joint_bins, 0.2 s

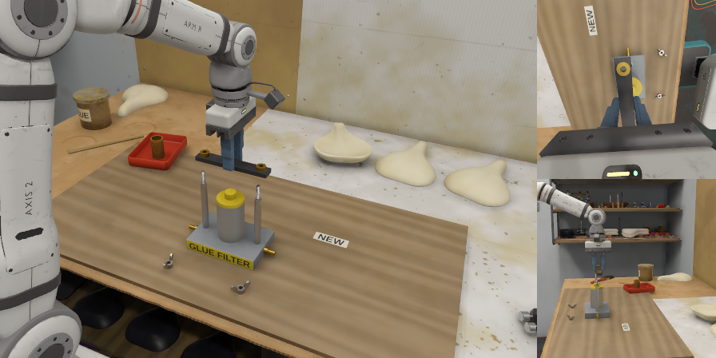R joints 10 9 106 0 65 -99, 504 -80 214, 1 0 -100, -100 1 -1, 25. Torso joints 348. Base. Camera -181 -424 657, 79 31 -54, 38 -92 3

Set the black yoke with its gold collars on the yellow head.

129 126 135 128 124 128 35 128 128 128 128
